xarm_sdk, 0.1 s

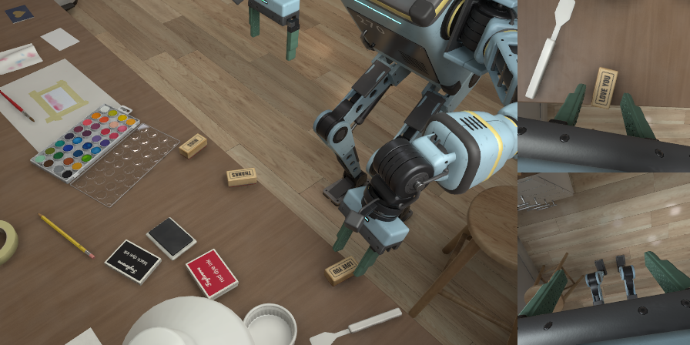R 497 -37 187, 0 0 -100, 0 -100 0, 110. L 703 413 53, 32 -6 -95, -16 -99 1, 50. Camera 1155 691 820, -44 -52 -73, -76 65 0
right.set_servo_cartesian([497.2, -36.7, 187.1, -180.0, 0.0, 0.0])
right.set_gripper_position(850)
left.set_servo_cartesian([703.4, 413.1, 53.0, 179.3, -18.9, -8.9])
left.set_gripper_position(388)

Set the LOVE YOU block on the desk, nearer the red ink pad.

right.set_servo_cartesian([497.2, -36.7, 187.0, -180.0, 0.0, 0.0])
left.set_servo_cartesian([706.3, 412.5, 42.0, 179.3, -18.9, -8.9])
